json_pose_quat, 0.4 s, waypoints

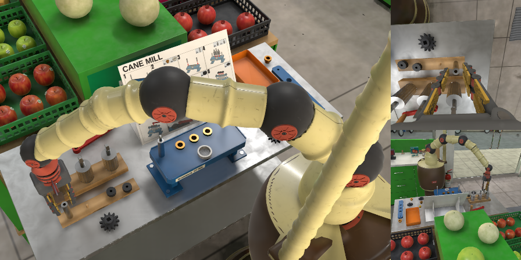R 500 573 99, -1 0 -100, 4 100 0, 38. Base. Camera -171 591 1233, 48 -36 -80, -56 -83 3
{"arm": {"position": [0.500, 0.573, 0.099], "rotation": [0.004, -0.019, -1.000, 0.001], "gripper": 0.038}, "base": [0.000, 0.000, 0.000]}

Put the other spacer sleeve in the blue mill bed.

{"arm": {"position": [0.500, 0.573, 0.079], "rotation": [0.003, -0.019, -1.000, 0.000]}, "base": [0.000, 0.000, 0.001]}
